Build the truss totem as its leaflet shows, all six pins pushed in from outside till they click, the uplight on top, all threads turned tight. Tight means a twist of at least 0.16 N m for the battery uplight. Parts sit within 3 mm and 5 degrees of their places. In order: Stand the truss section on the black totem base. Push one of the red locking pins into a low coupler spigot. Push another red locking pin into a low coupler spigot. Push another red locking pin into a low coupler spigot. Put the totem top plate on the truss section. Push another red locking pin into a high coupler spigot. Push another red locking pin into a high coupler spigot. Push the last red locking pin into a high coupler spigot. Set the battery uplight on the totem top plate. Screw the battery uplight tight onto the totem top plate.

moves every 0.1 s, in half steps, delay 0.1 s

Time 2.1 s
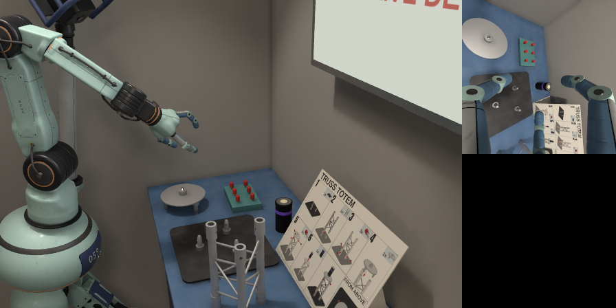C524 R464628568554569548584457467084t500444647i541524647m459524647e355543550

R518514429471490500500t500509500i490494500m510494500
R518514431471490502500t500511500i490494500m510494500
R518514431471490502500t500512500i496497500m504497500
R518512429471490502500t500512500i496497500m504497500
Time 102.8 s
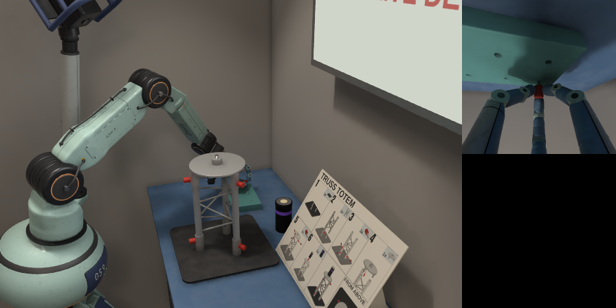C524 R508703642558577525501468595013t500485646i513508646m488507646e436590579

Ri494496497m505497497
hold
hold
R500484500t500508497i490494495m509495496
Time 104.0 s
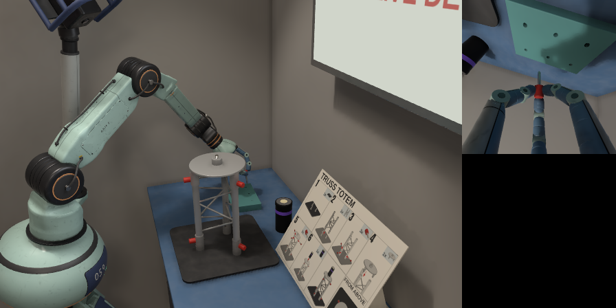C524 R508684627566575493508503600012t500486646i513507646m489507645e430580577

R475440403415510522500t500512494
R472434406415506532500i485490491
R472430414421506538500
R470428423426508541500
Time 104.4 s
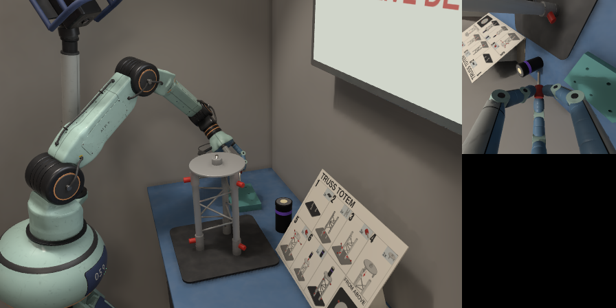C524 R502670605553566446506560580012t500486646i512507646m489507645e428580579

R473430433435508541500
R477440448448508535500
R484452463461508525500
R489466476473506516500
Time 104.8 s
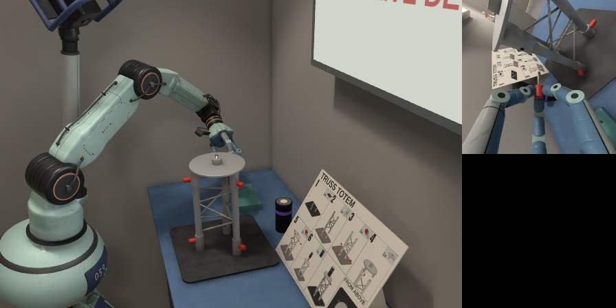C524 R496656591534549420489587548012t500486646i512507646m489507645e430583580

R494480487484504511500
R495488491490502507500t500510495i487491492m511494494
R496492495493502504500t500508496i490492494m508495496
R499496498
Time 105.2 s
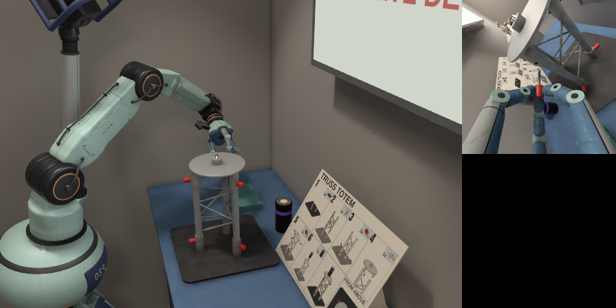C524 R494652588528542414483590539012t500486646i513507646m489507645e431584580

hold
hold
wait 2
R499496488498500501500
R496494478
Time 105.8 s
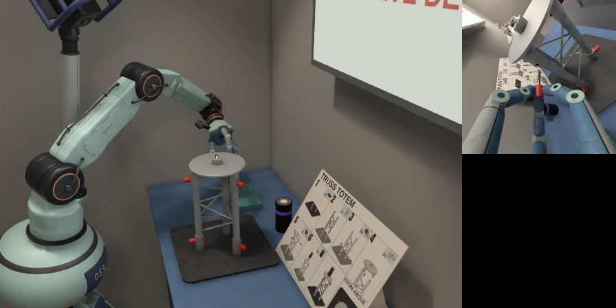C524 R494651588528542413483591538012t500485646i513507646m488507645e431584580

R496496478
R495498483
R496500487
R499500488
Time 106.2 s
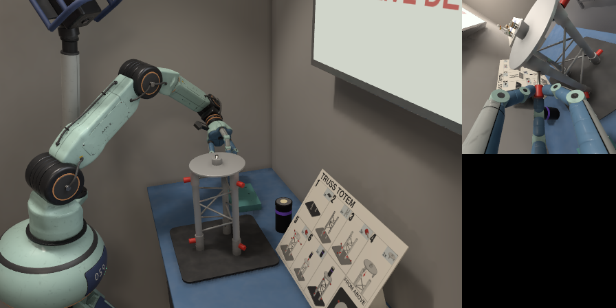C524 R494650584528541413482591537012t500485646i513507646m488507645e431581578

R498500486
R497498488
R498498492
hold
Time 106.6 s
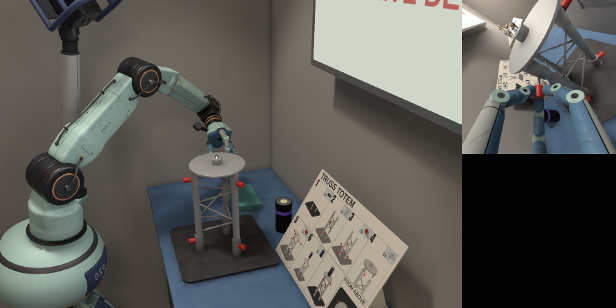C524 R493650581528541413482591537012t500485646i513507646m488507645e430580576

hold
Rt500509496i489492494
Rt500510495i488491493m510494495
R498500492t500514493i483489490m515491492
R496500485i483488489m515491491
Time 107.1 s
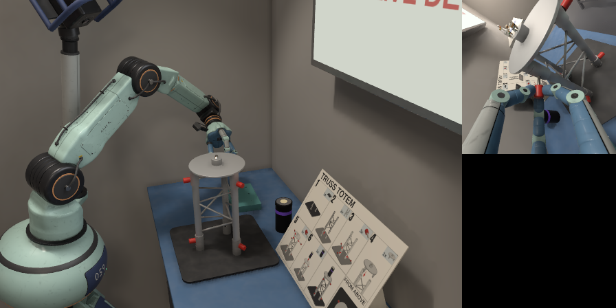C524 R493650581528541413482591537012t500485646i513507646m488507646e430580576

R495500481t500516491i481487487m518490489
R495500481t500518489i478485484m520488486
R494500479t500520488i476484482m523487484
R493500475t500519489
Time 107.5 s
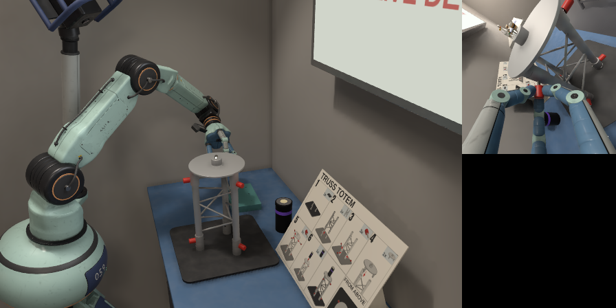C524 R492650578528541413482591537011t500486645i512507646m488507646e430578574

R494500477
R495500481
hold
hold
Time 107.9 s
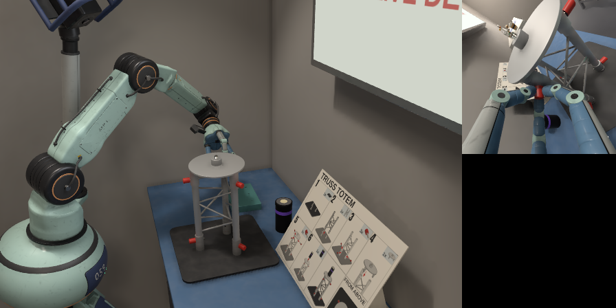C524 R491650576528541413482591537011t500487645i511508646m488507646e429576573

R499500496t500514493i483487488m518489489
R501500502t500505498i494495497m507496497
R501500502t500499500i501501500m499501500
R501498502t500497500i502502500m497502500
